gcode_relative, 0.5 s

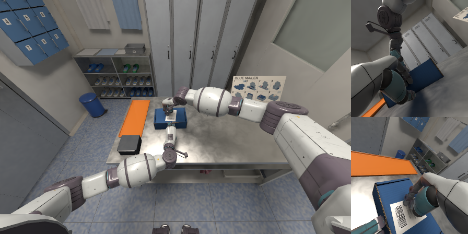R 738 51 897, 0 0 -100, 75 66 1, 0, tips 20 62 146, 35 56 152, 4 62 153. L 629 27 839, 74 5 -67, -67 -4 -74, 22, tips 21 -36 154, 30 -79 154, 6 -79 155. Base. Head 0 48. Camera 125 0 1533, 67 0 -74, 0 -100 0

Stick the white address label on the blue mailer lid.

T1 G91 G1 X-33.6 Y2.9 Z-1.7 A0.1 B-0.1 C-2.7 S0.0
T1 M100 (thumb) -3.2 -17.7 5.8
T1 M100 (index) 2.7 12.9 5.4
T1 M100 (middle) 0.0 6.4 2.8
T2 G91 G1 X0.0 Y0.0 Z0.0 A0.0 B0.0 C0.0 S22.6
